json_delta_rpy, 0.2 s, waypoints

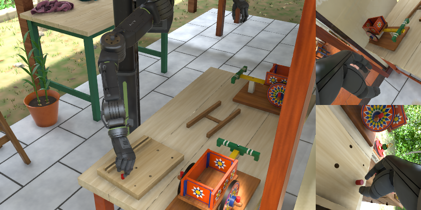R -25 -835 54, -26 -25 -93, 69 -72 0, 10, tips 13 24 105, 13 55 106, 5 37 62, -8 34 55, -18 33 50. L 461 100 253, 0 0 -100, -64 77 0, 42, tips 13 -12 104, 20 -66 105, 5 -66 105, -9 -34 55, -18 -33 50. Base. Camera 136 -1704 872, -4 84 -54, 100 5 0

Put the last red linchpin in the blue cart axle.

{"right": {"position": {"x": 0.1, "y": -0.7, "z": -15.7}, "rotation": {"roll": -0.1, "pitch": 0.3, "yaw": 0.0}, "grip": 0.02, "thumb": {"thumb_x": 0.0, "thumb_y": 5.9, "thumb_z": 0.0}, "index": {"index_x": 0.5, "index_y": -7.6, "index_z": 0.0}, "middle": {"middle_x": 0.0, "middle_y": 0.1, "middle_z": -0.3}, "ring": {"ring_x": 0.0, "ring_y": 0.0, "ring_z": 0.1}, "little": {"little_x": 0.2, "little_y": 0.0, "little_z": -0.3}}, "left": {"position": {"x": -0.1, "y": 0.2, "z": 0.0}, "middle": {"middle_x": 0.0, "middle_y": -0.5, "middle_z": 0.0}, "ring": {"ring_x": -0.1, "ring_y": -0.1, "ring_z": -0.3}, "little": {"little_x": 0.5, "little_y": 0.0, "little_z": -0.5}}}
